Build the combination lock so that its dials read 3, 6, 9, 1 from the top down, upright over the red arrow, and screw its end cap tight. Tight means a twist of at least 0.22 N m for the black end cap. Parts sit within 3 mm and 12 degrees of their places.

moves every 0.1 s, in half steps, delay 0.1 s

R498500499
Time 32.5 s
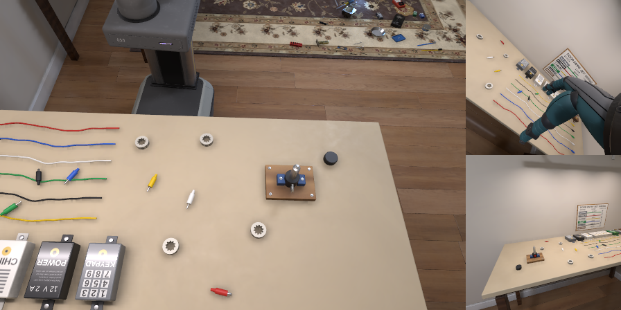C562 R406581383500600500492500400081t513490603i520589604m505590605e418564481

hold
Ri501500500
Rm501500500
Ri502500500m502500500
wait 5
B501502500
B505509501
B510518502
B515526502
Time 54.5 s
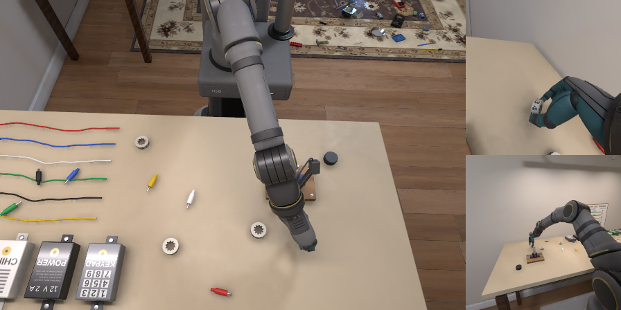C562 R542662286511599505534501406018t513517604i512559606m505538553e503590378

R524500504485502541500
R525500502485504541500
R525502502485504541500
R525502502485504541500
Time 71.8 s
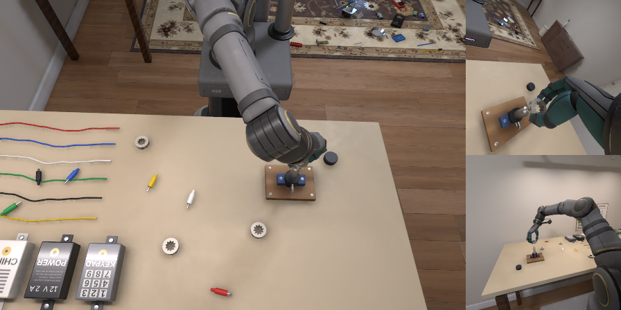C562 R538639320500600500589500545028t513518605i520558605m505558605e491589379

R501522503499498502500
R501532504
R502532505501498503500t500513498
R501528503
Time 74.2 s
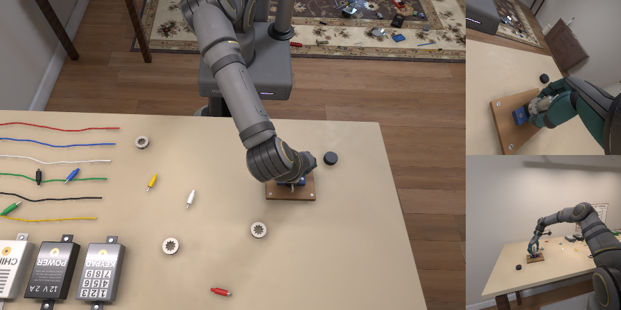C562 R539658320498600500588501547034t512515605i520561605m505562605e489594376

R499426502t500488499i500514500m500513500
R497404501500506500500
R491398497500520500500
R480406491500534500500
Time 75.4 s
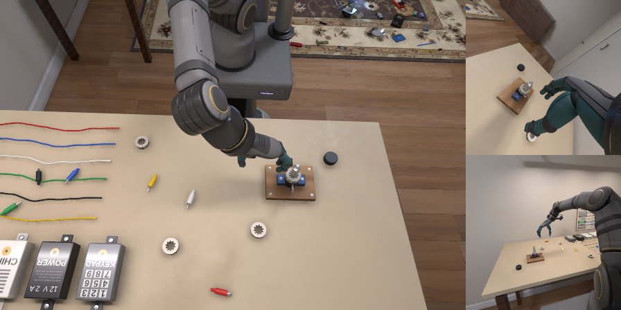C562 R514633314500600501600500492060t512503604i520576605m505575605e481582389

R407508499500546500500
R407508505500546500500
R407508511500544500500
R407508516499544502500
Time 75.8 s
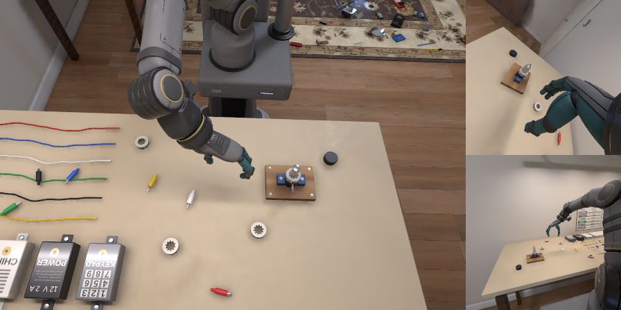C562 R495635314500600501592500461060t512503604i520576605m505575605e477578398

R409508523500546500500
R412508528500546500500
R414508533500546500500
R415508538499544502500
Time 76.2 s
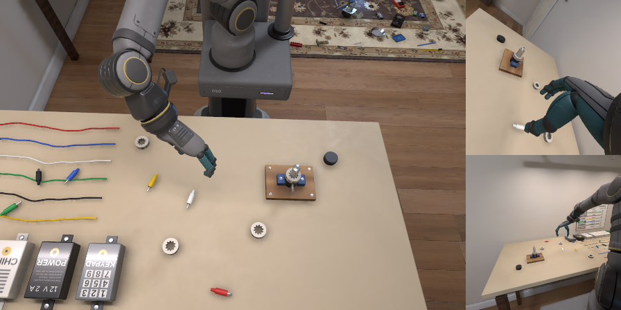C562 R479636318500600500577500436060t512503604i520576605m505575605e477573406

R417508543500544500500
R420508546500544500500
R423508549500546500500
R424508554502546501500
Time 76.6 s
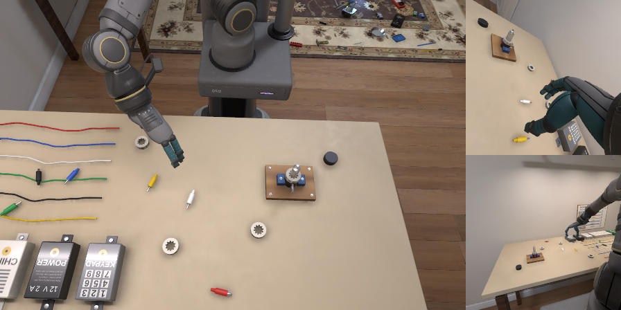C562 R464638327501600500556500417060t512503604i520576605m505575605e480570414

R427510557502546501500
R431516558500546500500
R437526558500544500500
R439538557500544500500
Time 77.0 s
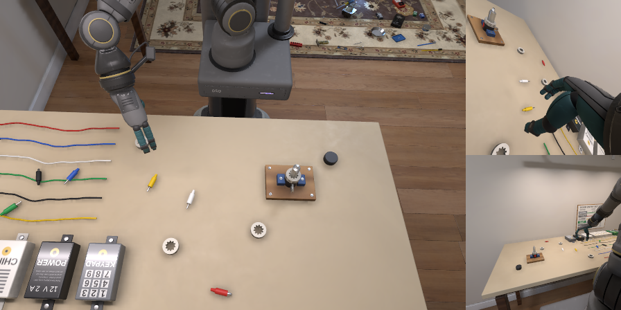C562 R453640336501600500533499406060t512503604i520576605m505575605e484567418

R448554550502546501500
R460568541502546501500
R473576529501544503500
R483576519499538502500
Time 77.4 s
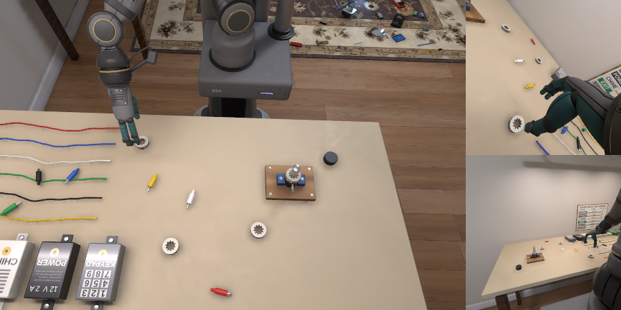C562 R444652345501600500502500400060t512503604i520576605m505575605e486566421

R490564511499528502500
R496550505502516501500
R499530502502508501500
hold
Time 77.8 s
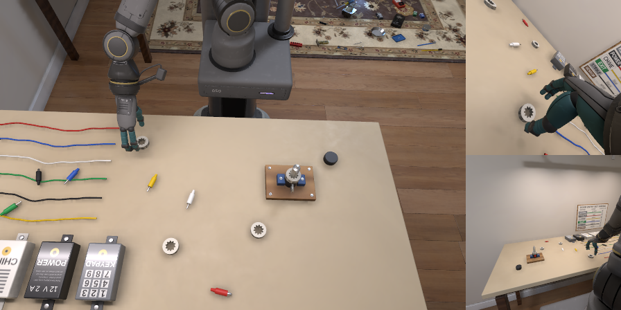C562 R443662347500600500489500401060t512503604i520576605m505575605e483567420

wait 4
R501500498
R501500496
hold
hold
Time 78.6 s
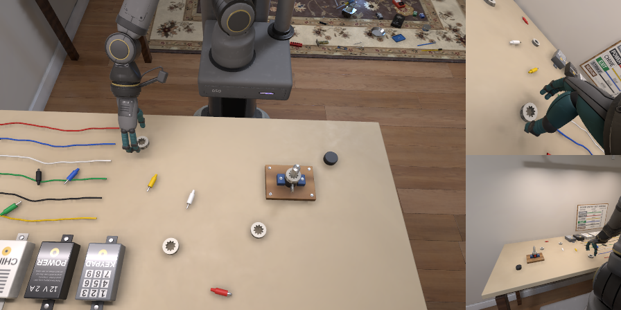C562 R443662347500600500488500401060t512503604i520576605m505575605e483567420

hold
R501512503t500505500i500497500m500497500
R501526504t500507500i500495500m500495500
R499536504
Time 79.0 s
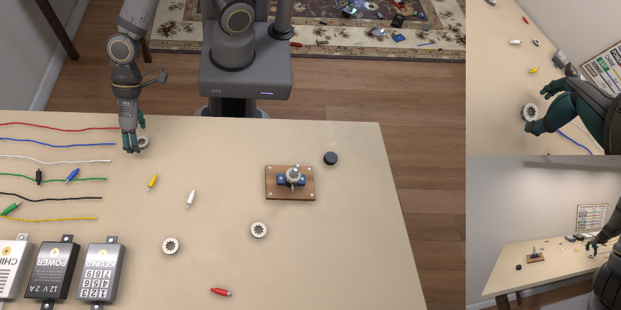C562 R443663347500600500488500401057t513505604i520574605m505574605e483568420

R497534501t500506500i500495500m500495500
R500524500t500505500i500495500m500495500
Rt500505500i500495500m500495500
Rt500504500i500495500m500495500
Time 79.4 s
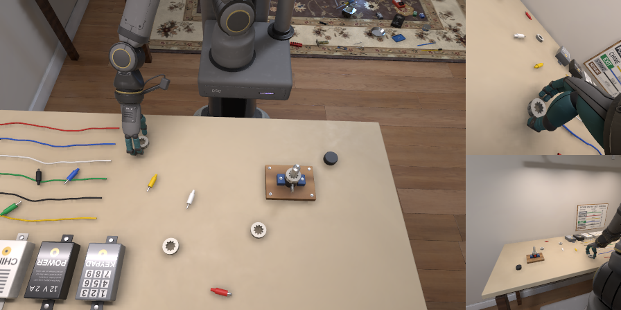C562 R443669347500600500488500401043t513512604i520567605m505567605e478569419

Rt500504500i500495500m501495500
Rt500503500i500495500m501495500
Rt500504500i500495500m500495500
Ri500495500m500495500
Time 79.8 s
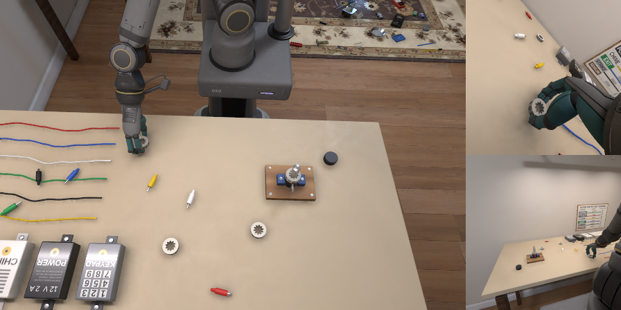C562 R443669347500600500488500401033t513516604i520562605m506561605e478569419

Rt500504500i500495500m500495500
Rt500499500i500495500m500499500
Rt500501500i500499500m500499500
Rt500506499i499498499m500497499
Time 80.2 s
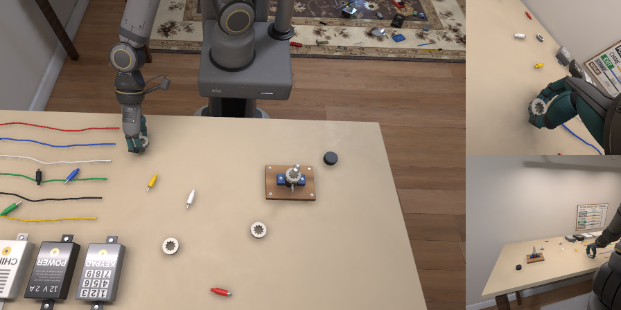C562 R443669347500600500488500401031t513515604i521558606m506559606e478569419

R498496499t501512498i499497499m500495498
R498480499500498500500t501510498
R501456498500496500500i499496499
R507426492500488500500m500495499
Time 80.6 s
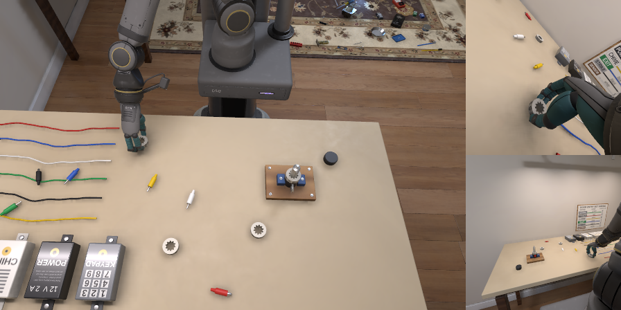C562 R443666347500600500489500401028t513518604i520558605m506559605e481568420

R514402484500480500500i499495499
R528390468500472500500t500509498
R543394451501468498500t501511498i500495499m499494498
R561414435501468498500t501512498i500494499
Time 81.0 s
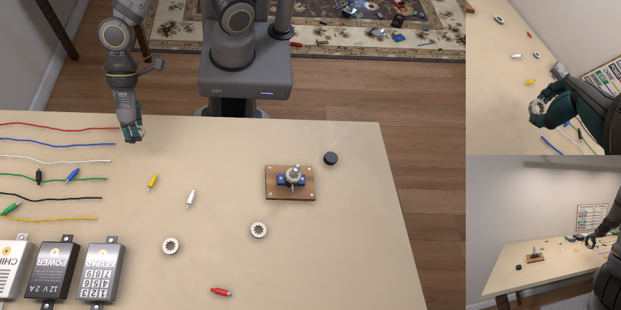C562 R446650344499600500502500400028t513517604i520558605m506559606e488566421

R577436426501468498500m499493498
R593460418500470500500t501512498
R601478419500470500500
R608492424498468499500
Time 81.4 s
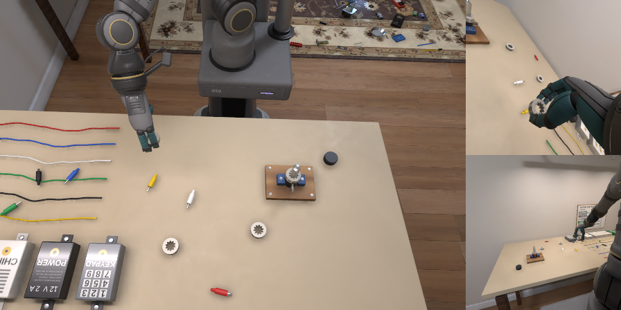C562 R463638328500600501524501403028t513518604i520557605m505558605e489566418

R612498429498468499500e479512469
R618500438498468499500e482512468
R621498447498470499500
R627498460500468500500
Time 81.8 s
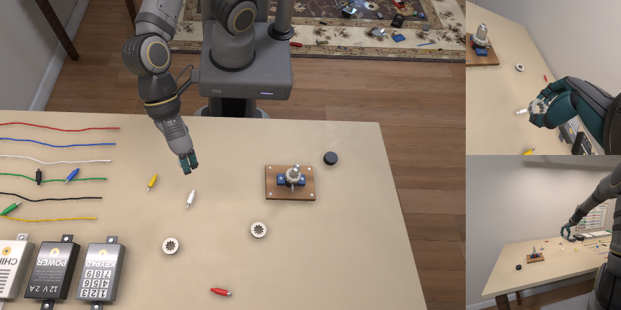C562 R484638317500600500543500409028t513518604i520557605m505558605e486568412

R629498471500468500500
R631500483501468498500
R631500496499470497500
R631500508498470499500
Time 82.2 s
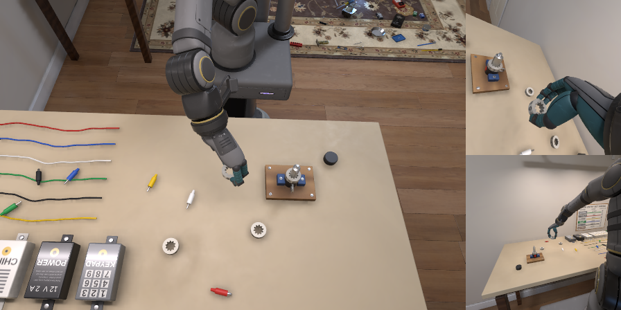C562 R508638313500600500560500420028t513518604i520557605m505558605e488570407

R629498518498470499500
R622498526500470500500
R609498532501472498500
R587500531500478500500
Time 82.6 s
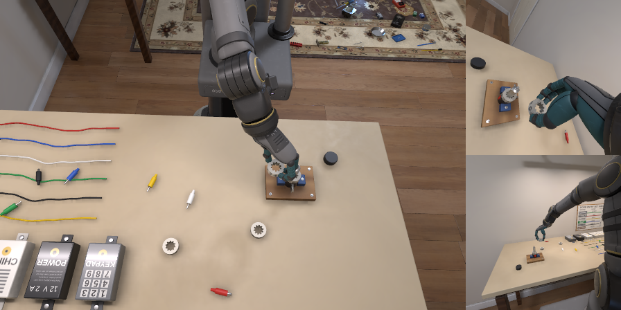C562 R530638317500600500573500432028t513518604i520557605m505558605e492569406

R562500524500484500500
R533498514500490500500
hold
hold
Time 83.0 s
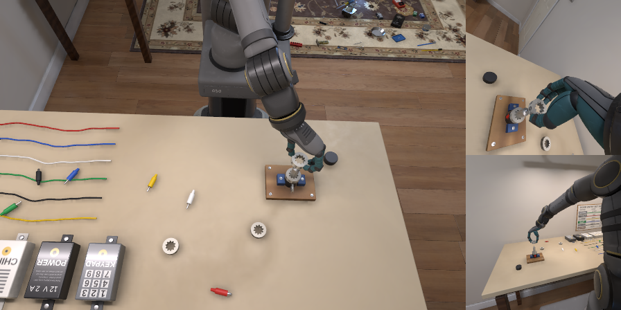C562 R539638320500600500578500438028t513518604i520557605m505558605e493569406

hold
R498500499
hold
hold
R498500499
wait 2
R498510499500502500500
R499520502t500512498m501494498
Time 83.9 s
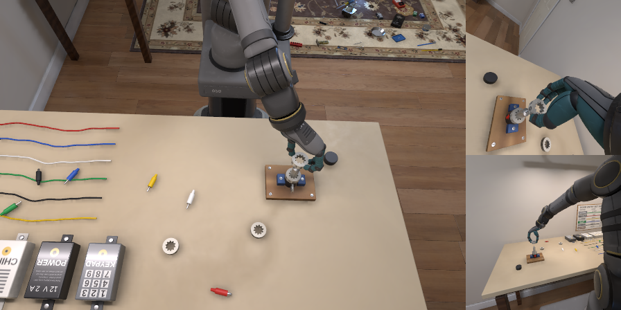C562 R538638320500600500578500438028t513518604i520557605m505558605e493569406

R501528503500504500500
R502530501
R500528500
R498524499
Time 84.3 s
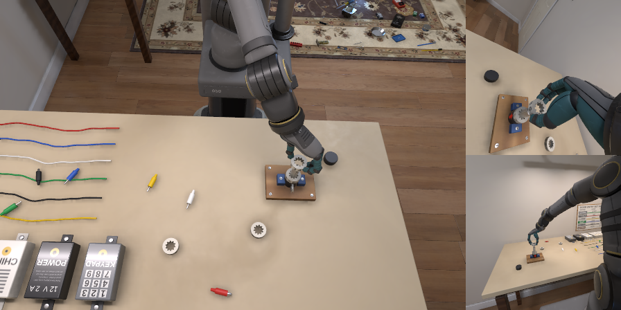C562 R539643321500600500577500436028t512517604i521557605m506558605e493570404

R498520499
R500518500
R500520500
R500522500
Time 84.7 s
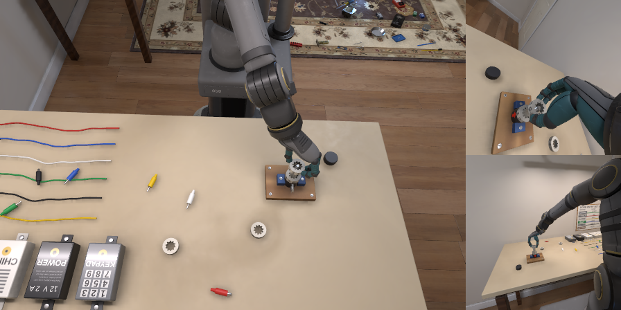C562 R539647321500600500577500436028t512517604i521557605m506558605e492570403

R498528499
R498532499
R498532499
R498526499498500499500
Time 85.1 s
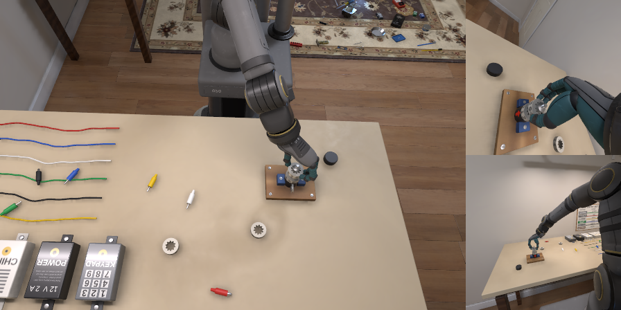C562 R539652321500600500577500436028t512517604i521557605m506558605e491571401

Rt502513498m499494498
hold
hold
Rt501509498i499496499m500495498
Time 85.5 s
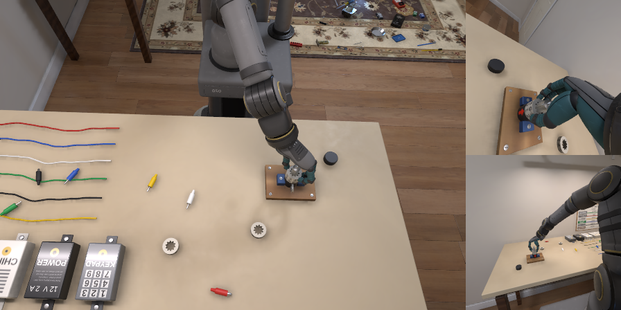C562 R539655321500600499577499436028t512518605i521557605m505559605e490572400

Rt500503500i500499500m500498500
R498502499500498500500t500499500i500501500m500501500
Rt500499500i500501500m500501500
Rt500498500i500502500m500502500
R500496500t500498500i500502500m500502500
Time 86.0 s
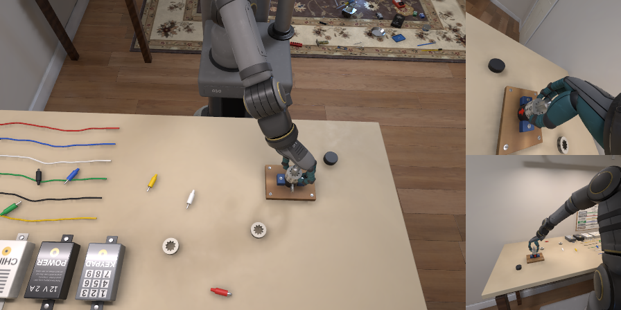C562 R539655321500600499578499437031t512516605i521559606m506560606e490572399

R500478500t500494500i500507500m500506500
R500456500t500490500i500512500m500511500
R498424499500504500500t500488500i499515500m500514500
R492402497502510501500t500492500
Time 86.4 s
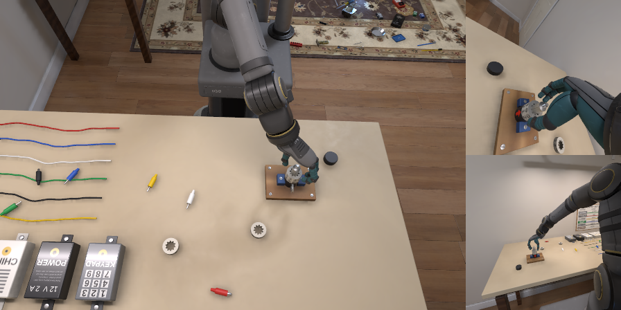C562 R539651321500600499578499437046t512509605i521568606m506568606e491572401

R470398483500516500500
R442412467500522500500
R412450448501526498500
R396484440501528498500
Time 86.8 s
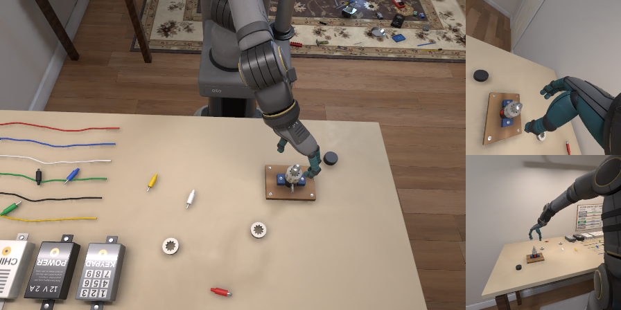C562 R530633316500600499569499428060t512503605i520576606m506576606e494568407

R387508435500528500500
R384514433500528500500
R384516433500528500500
R386516434500528500500
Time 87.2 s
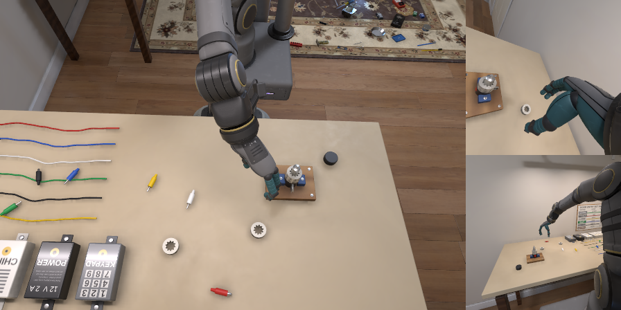C562 R510635304501600500555499417060t512503605i520576606m506576606e488572401

R386518434499528502500
R386518434499528502500
R387522435500528500500
R389528435500528500500
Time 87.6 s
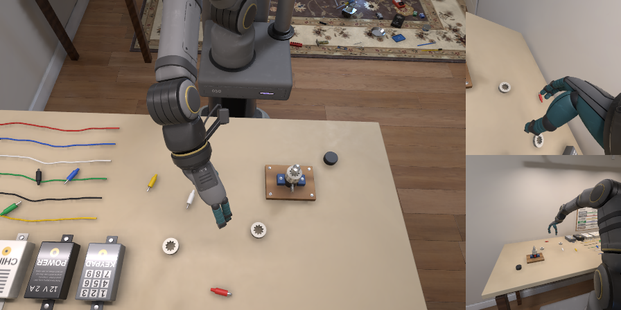C562 R489638292500600500540500408060t512503605i520576606m506576606e482580392

R398548440499530502500
R411568447499528502500
R434588459497528501500
R454596473498524499500
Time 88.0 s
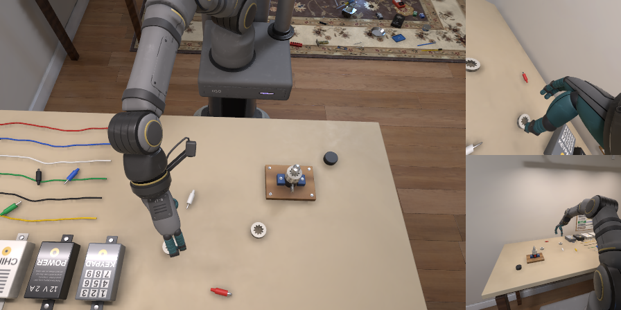C562 R472649282500600501523501403060t512503605i520576606m506576606e478590383

R478586486498518499500
R491564495499510502500
R498536499
R500514500
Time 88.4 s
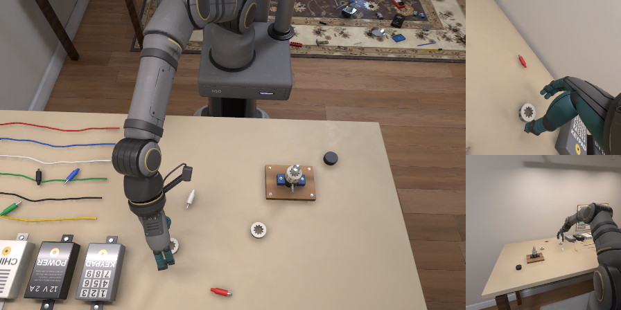C562 R469662280500600500515500401060t512503605i520576606m506576606e477594380

hold
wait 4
R502498501
hold
hold
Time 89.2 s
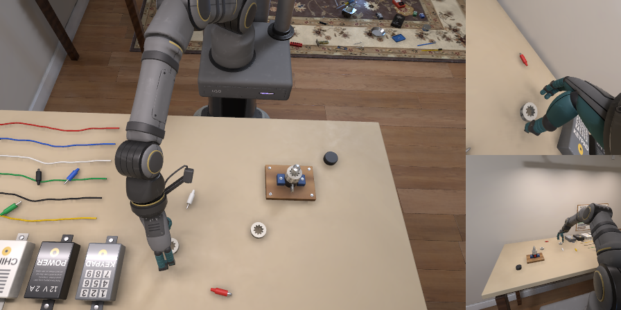C562 R469662280500600500515500401060t512503605i520576606m506576606e477594380

hold
R499512502t500501500i500498500m500497500
R499526504501502498500t500503500i500496500m500495500
R499536504
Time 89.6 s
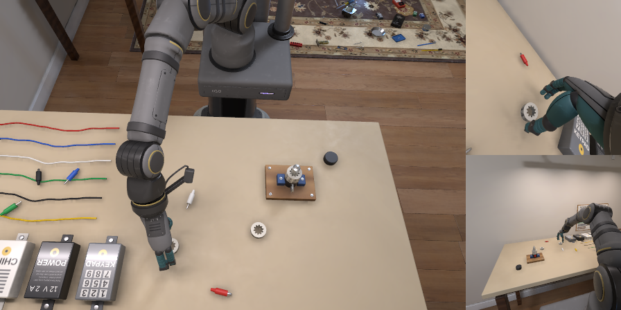C562 R469664281500600500515500401058t512504605i520574606m506574606e477595380

R499536504t500503500i500496500m500495500
R499524502t500503500i500496500m500495500
Rt500503500i500496500m500495500
Rt500503500i500496500m500494500
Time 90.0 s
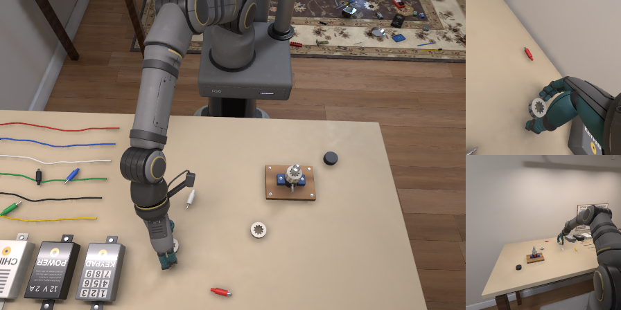C562 R469669281501600500514500401049t512507605i520570606m505568606e476596379

Rt500503500i500496500m500494500
Rt500503500i500495500m500494500
Rt500504500i500495500m500494500
Rt500504500i500495500m500494500
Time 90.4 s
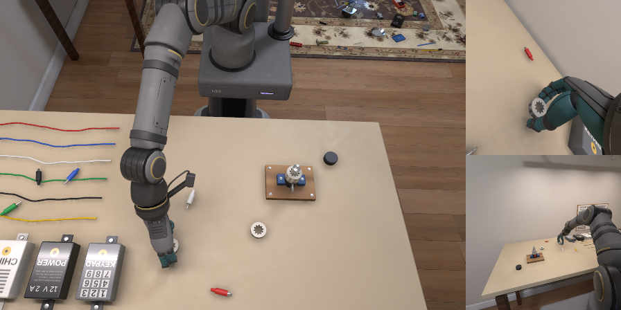C562 R469669281500600500514500401040t512510605i520564606m505561606e476596379

Rt500504500i500494500m500494500
Rt500505500i500494500m500494500
Rt500505500i500494500m500494500
Rt500501500i500494500m500499499
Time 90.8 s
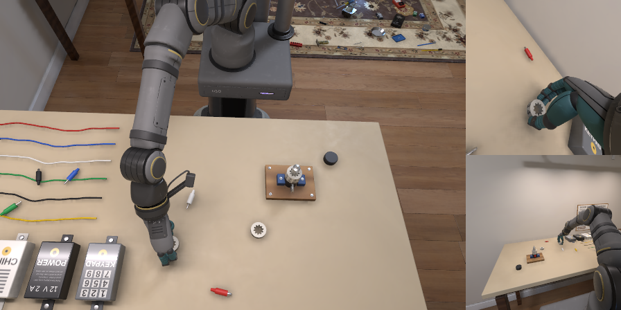C562 R469669281500600500514500401031t512514605i520558606m506556607e476596379

R500496500i500494500
R500482500t500505499i500498499m500496498
R500460500500502500500t501511498i500498498m500493498
R505428504500512500500i500498499
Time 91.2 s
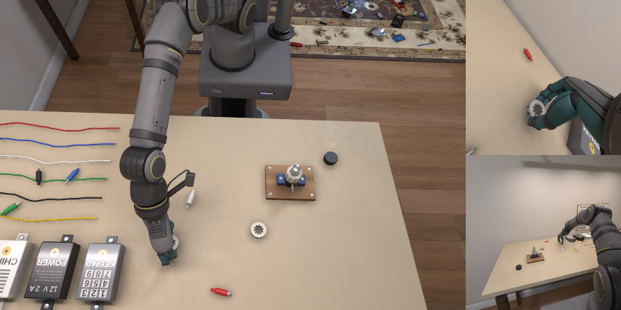C562 R469666281500600500514500401029t512513605i520556605m506555605e477595380

R516404510500520500500t501512498i499496499
R533392520500526500500m499493498
R551394531500530500500i499495499
R570410542500530500500
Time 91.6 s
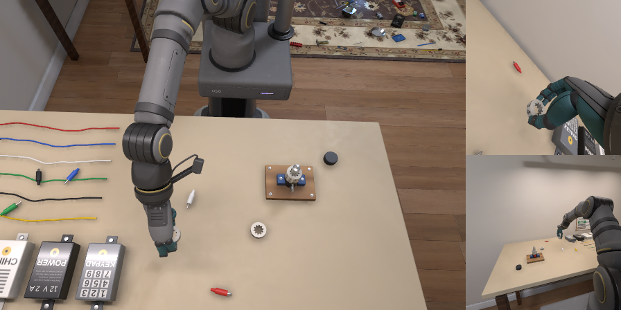C562 R474648284501600500499500400028t513514604i520556605m505555606e485584385

R588430550500530500500t500513498i499494499m500492498
R601456557500530500500t500514497i499494498m500492497
R608474562502532501500t500515497
R611488565502532501500
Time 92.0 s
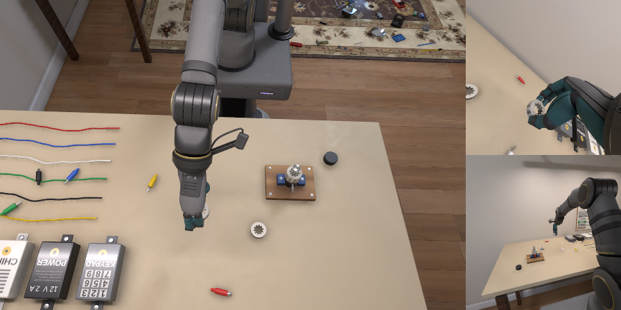C562 R492639294501600499480499402028t513515604i520555605m505555606e499573396

R611496565502530501500
R611500565502530501500
R611500563502530501500
R611500563500532500500
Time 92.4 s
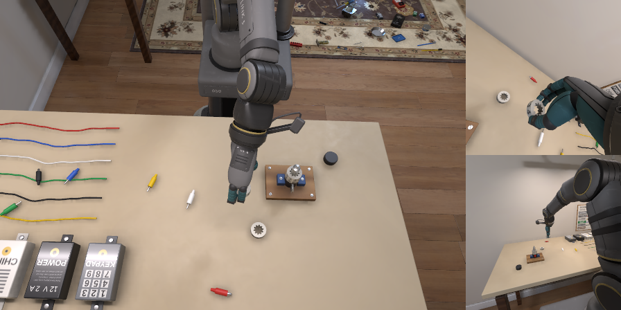C562 R512638305500600500462500408028t513515604i520555605m505555606e508569405

R610500562500532500500
R604500560500530500500
R595500555502526501500
R576500544502522501500
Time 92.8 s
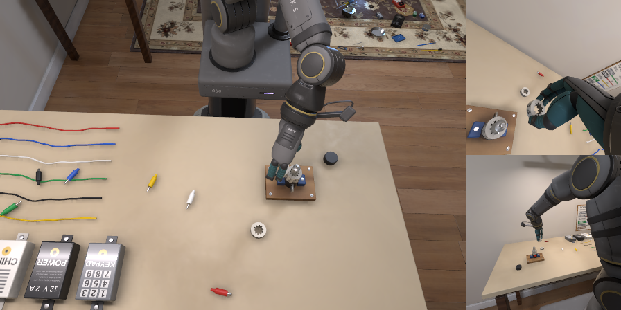C562 R531638316500600499445499416028t513515604i520555605m505555606e513568409

R555498530500516500500
R528500516
hold
R502500501503500499500
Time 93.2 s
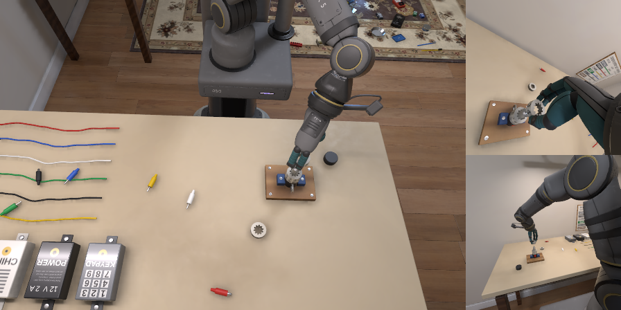C562 R539638321500600499439499420028t513515604i520555605m505555606e515569409

hold
R498498499
hold
R498500499
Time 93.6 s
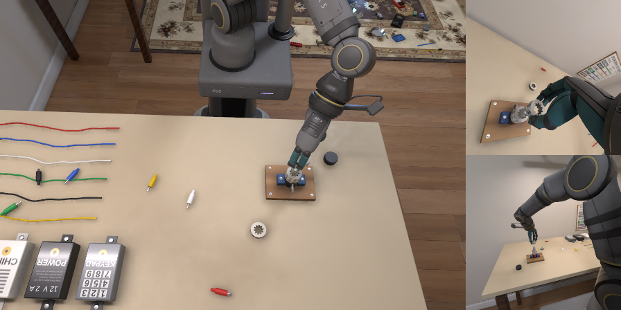C562 R539638321500600500439500420028t513515604i520555605m505555606e515569409

R497508497501498503500
R498518495502494505500e498504487
R496526494503492510500
R494530494503490510500
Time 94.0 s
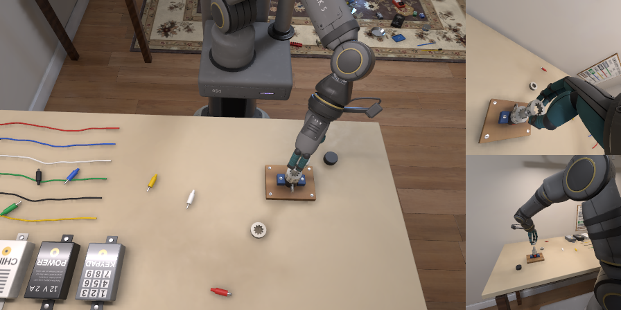C562 R538641320497600501442499419028t513515604i520555605m505555606e515570407

R495528496504492508500
R497524497
R498520499
R498520499
